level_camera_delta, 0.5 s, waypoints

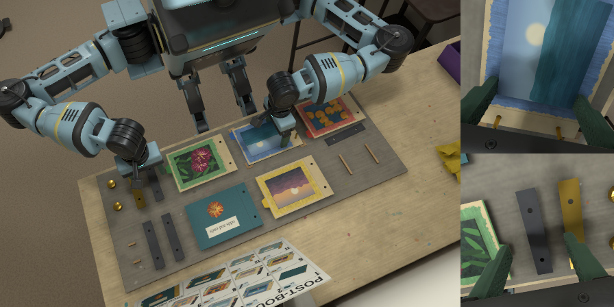R -268 886 386, 1 100 -2, -92 0 -39, 64. L 103 928 545, 0 100 0, -39 0 92, 91. Base. Camera 954, -4 89 45, 100 4 0

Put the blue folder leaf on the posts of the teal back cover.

R500503501500501500500 L500493500500500500511
